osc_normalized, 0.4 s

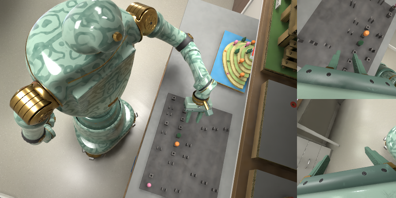R -215 -260 529, -81 25 -53, 53 71 -47, 110. L 464 199 932, 30 -34 -89, -73 -68 2, 38. Base. Camera 425 -224 1945, -16 32 -93, 73 68 11

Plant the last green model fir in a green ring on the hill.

[0.000, 0.000, 0.000, 0.000, 0.000, 0.000, -1.00, -0.019, -0.336, -0.003, -0.005, -0.046, -0.171, 0.30, 0.000, 0.000, 0.000]
